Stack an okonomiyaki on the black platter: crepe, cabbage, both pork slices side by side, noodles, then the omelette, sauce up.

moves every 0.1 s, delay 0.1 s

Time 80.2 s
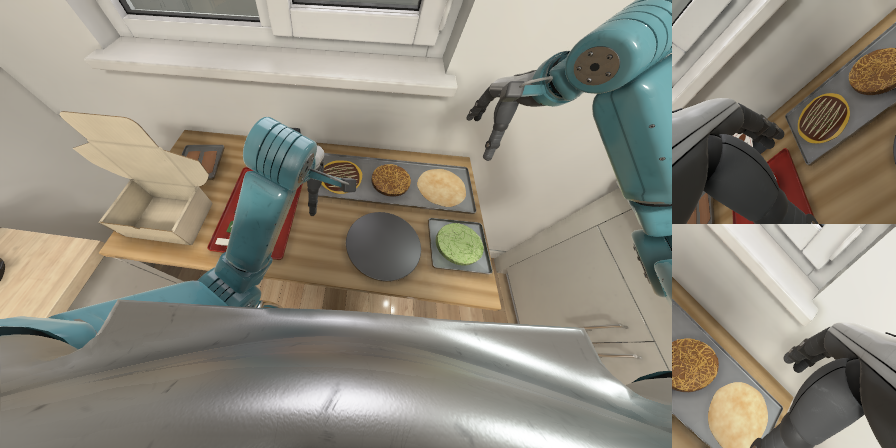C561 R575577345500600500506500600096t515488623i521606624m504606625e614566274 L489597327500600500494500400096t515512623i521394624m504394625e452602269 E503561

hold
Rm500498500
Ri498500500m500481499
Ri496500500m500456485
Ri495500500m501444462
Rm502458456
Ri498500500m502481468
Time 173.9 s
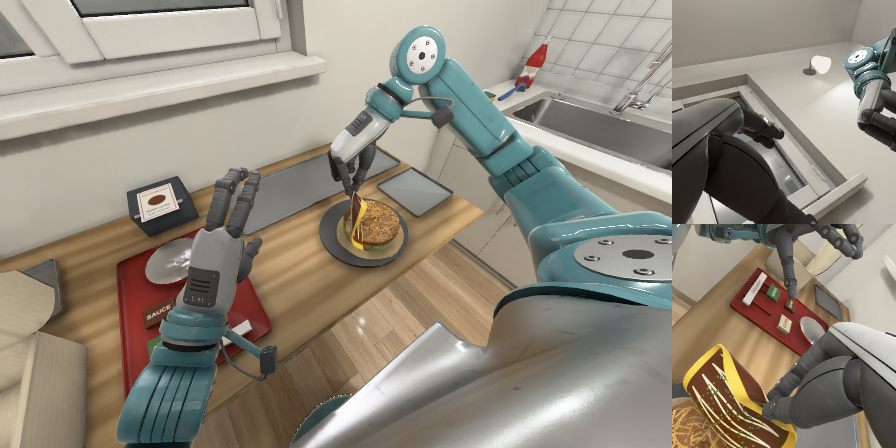C549 R508571335500600500409500459000t515538626i517551626m507545563e585560326 L470558305510520597486597482096t515512623i521394624m504394625e440613198 E466549

R518516509
R518516508
R518516508
R516515507e513501490
R515515507
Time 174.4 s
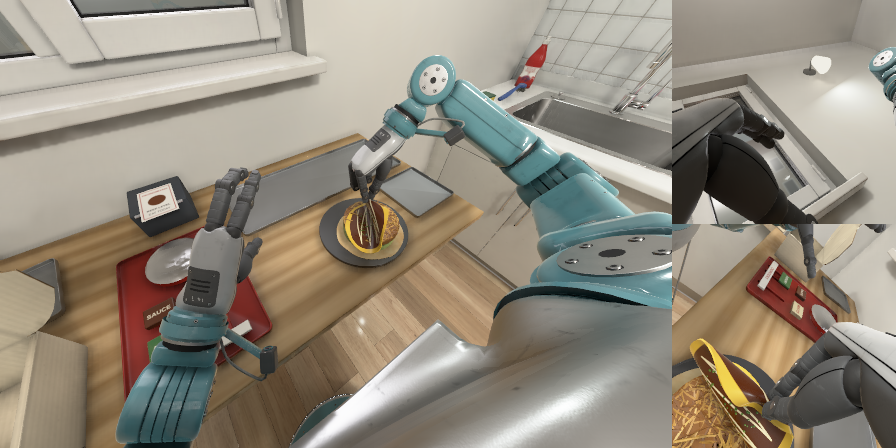C549 R518580340500600500409500459000t515538626i517551626m507545563e594559320 L470558305510520597486597482096t515512623i521394624m504394625e440613198 E466549

R515515507
R514514507
R514514506500500500500
R513514506
R514514506
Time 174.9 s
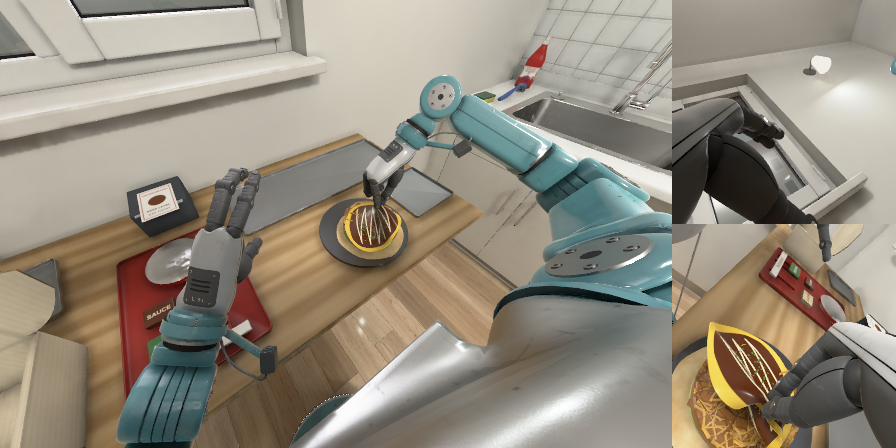C549 R525588343500600500409500459000t515538626i517551626m507545563e600559316 L470558305510520597486597482096t515512623i521394624m504394625e440613198 E466549

R513512506
R508508504
hold
hold
hold
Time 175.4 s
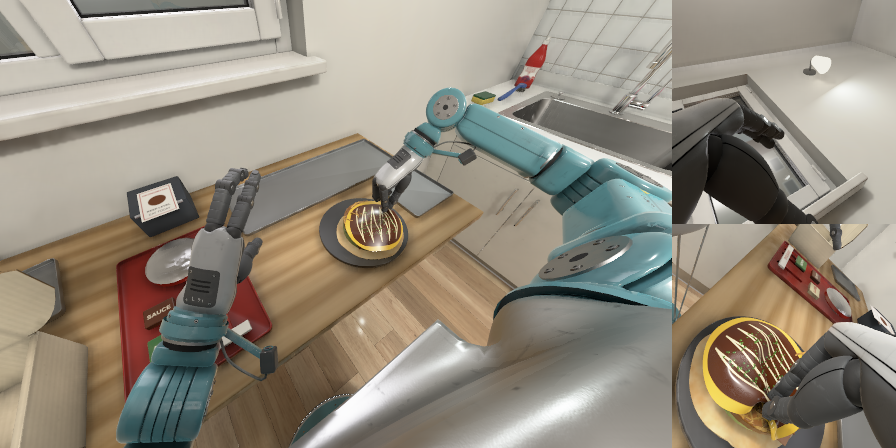C549 R530593345500600500409500459000t515538626i517551626m507545563e603557313 L470558305510520597486597482096t515512623i521394624m504394625e440613198 E466549

Rt501512496i501491497m500500501
R500499500t500495499i498508501m500499505
Rt500477499i498525501m500499509
R500499500t500471499i498531501m500501508
R500499500t500475499i499526499m499500506
R500497500t500487499i499516498
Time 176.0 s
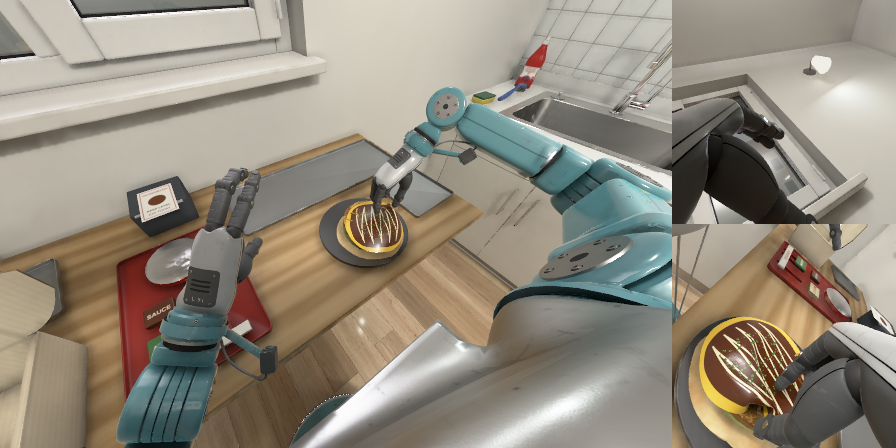C549 R530592345500600500409500459029t515516625i515575627m507544571e603557313 L470558305510520597486597482096t515512623i521394624m504394625e440613198 E466549

R500491500m500499502
R500483500i500503499
R500471500
R499460499
R498453498
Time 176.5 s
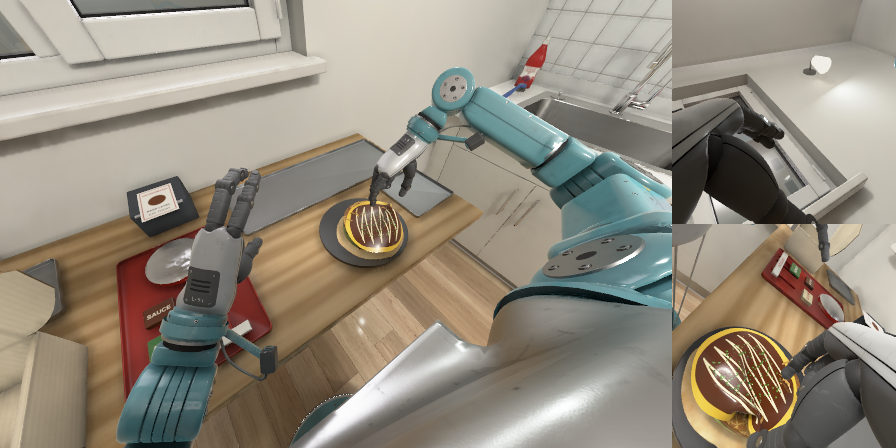C549 R530583345500600500409500459042t515508624i515586625m506544574e602556314 L470558305510520597486597482096t515512623i521394624m504394625e440613198 E466549

R495450496
R492448495
R489447493e477489520
R488447492e477481520
R489451492e479477517
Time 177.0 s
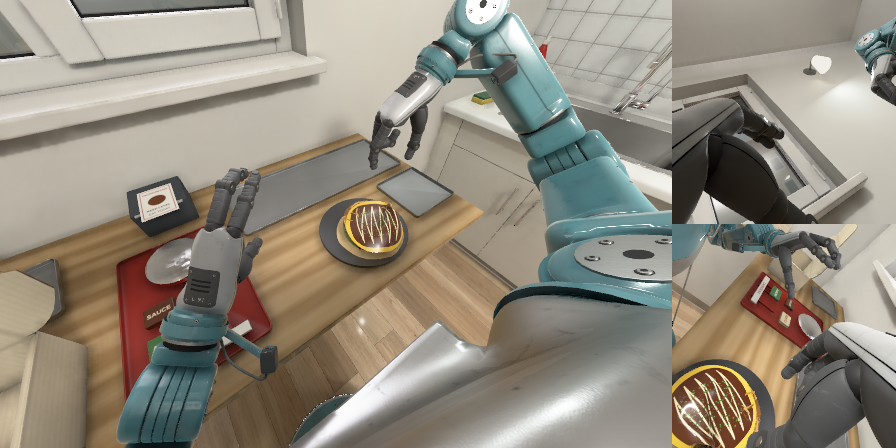C549 R527556343500600500409500459042t515507624i515586625m506544574e594552323 L470558305510520597486597482096t515512623i521394624m504394625e440613198 E466549

R493468495e487483510
Re496492503
hold
hold
hold
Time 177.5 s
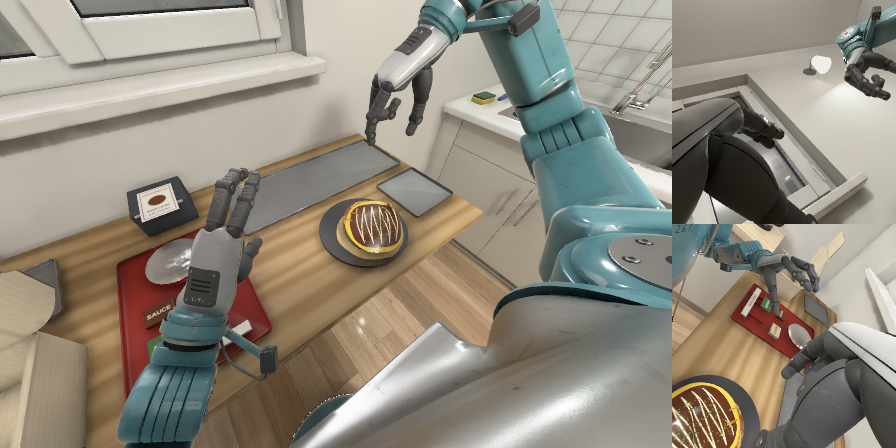C549 R524545341500600500409500459042t515507624i515586625m506544574e588545327 L470558305510520597486597482096t515512623i521394624m504394625e440613198 E466549

R499508501t500506500i500495500
R499517502
R500521502i500495500
R499520502t500504500i500495500
R499520502t500503500i500495500
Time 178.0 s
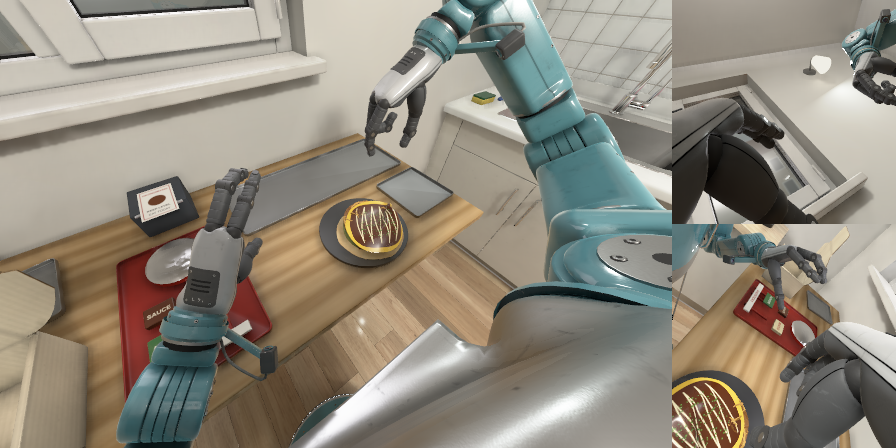C549 R524552342500600499409500459034t515513624i515580625m506544574e590547326 L470558305510520597486597482096t515512623i521394624m504394625e440613198 E466549

R499521503t500503500i500495500
R499521502t500504500i500495500
R499520502t500504500i500495500
R499520502t500504500i500495500
R499520502t500504500i500495500
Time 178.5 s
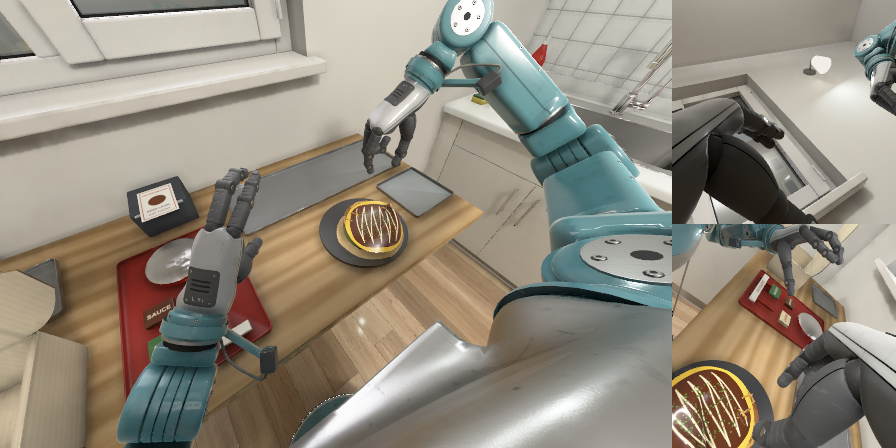C549 R523563343500600500409500459025t515518624i515573625m506544574e594550323 L470558305510520597486597482096t515512623i521394624m504394625e440613198 E466549

R499520502t500504500i500495500
R500520502t500504500i500495500
R500521502t500504500i500495500
R499521502t500504500i500495500
R499521502t500504500i500495500
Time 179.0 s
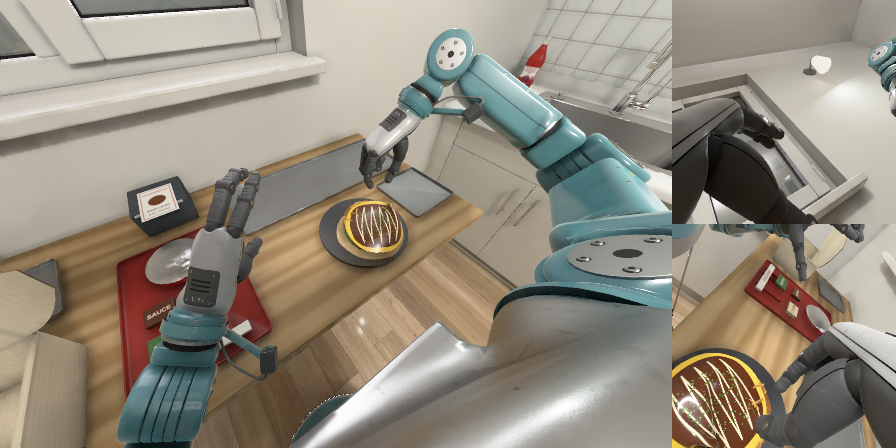C549 R523574344500600500409500459016t515524624i515566626m507544574e597552320 L470558305510520597486597482096t515512623i521394624m504394625e440613198 E466549

R499520502t500504500i500495500
R499520502t500504500i500495500
R499519502t500504500i501494500
R499518502t500505500i501494500
R499517501t500505500i501494500
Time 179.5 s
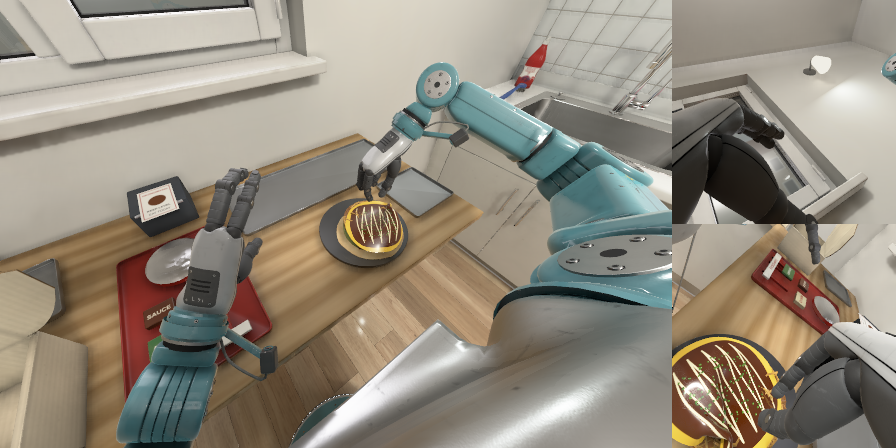C549 R522584345500600500409500459006t515529624i516558626m506544574e598554319 L470558305510520597486597482096t515512623i521394624m504394625e440613198 E466549

R500515501t500505500i501494500e503500498
R500513500t500505500
R500512500t500505500
R500512500t500505500
R500511500t500505500
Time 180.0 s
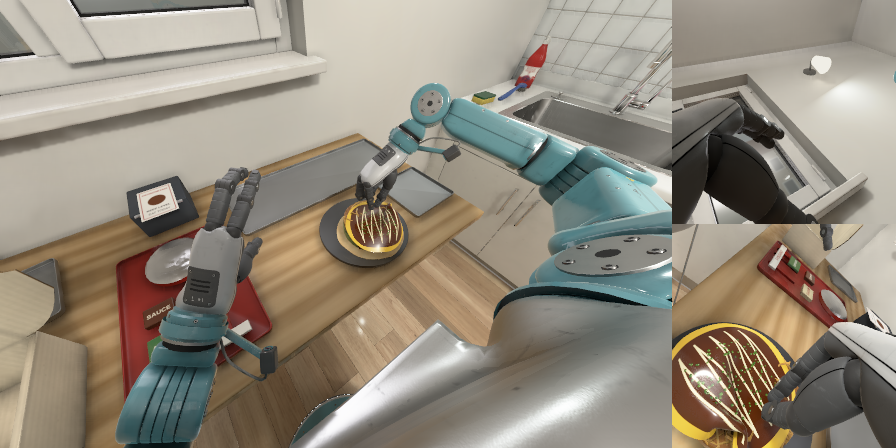C549 R522591345500600500409500459000t515537624i517551626m506544574e599555318 L470558305510520597486597482096t515512623i521394624m504394625e440613198 E466549

R500510501t500505500
R498506504t500502499i500498499
R496503506t500505498i501493498m500500499
R495501508t500509497i501489496m500500497
R495500508t501511496i502488495
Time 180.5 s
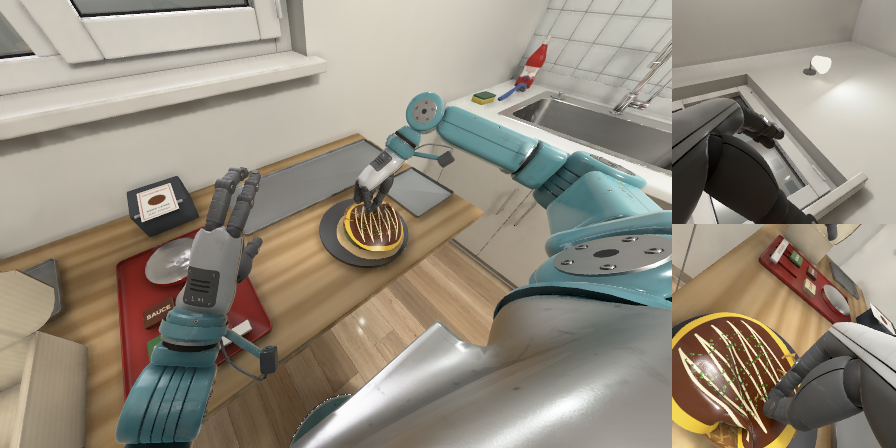C549 R521595347500600500409500459000t516540624i517551625m506544573e598557318 L470558305510520597486597482096t515512623i521394624m504394625e440613198 E466549

R495500508m500500497
R495500508i502489496m500500497
R495500508m500500497
R495500507m500500497
R497501505m500500497
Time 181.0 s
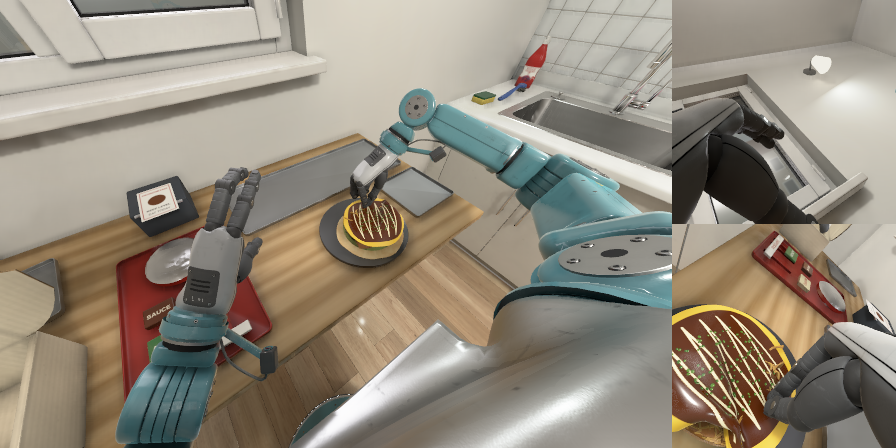C549 R519595351500600499409500459000t515540624i517549625m507544568e593560321 L470558305510520597486597482096t515512623i521394624m504394625e440613198 E466549

Rt501512497m500500497
Rm500500497
R500500500m500500497
Rt502513496i502489496m500501498
Ri502488495
